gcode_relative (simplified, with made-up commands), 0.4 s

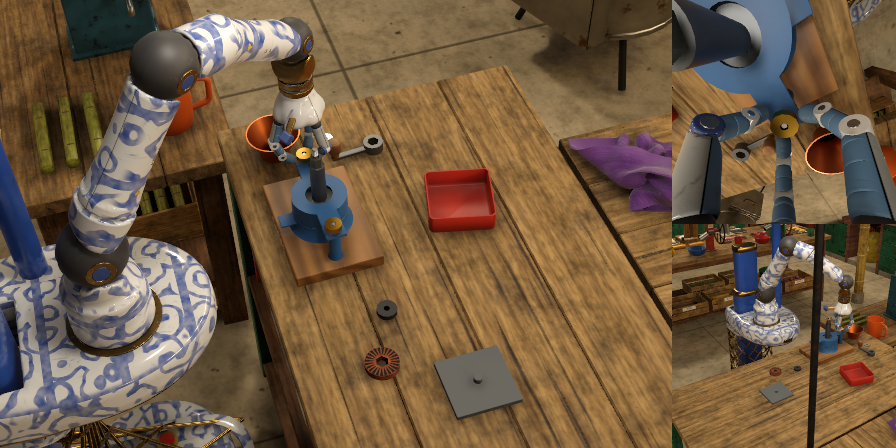R 448 219 909, 1 -3 -100, -53 85 -3, 35, tips 0 -26 146, 22 13 147, -23 12 147. Base. Camera 179 -1192 2295, 15 66 -74, 96 -27 -5

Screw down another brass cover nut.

G91 G1 X-0.1 Y-0.8 Z0.0 A0.3 B1.9 C49.1 S23.7
M100 (thumb) 0.0 5.0 -0.1
M100 (index) -3.4 -2.2 0.0
M100 (middle) 3.8 -2.0 0.0
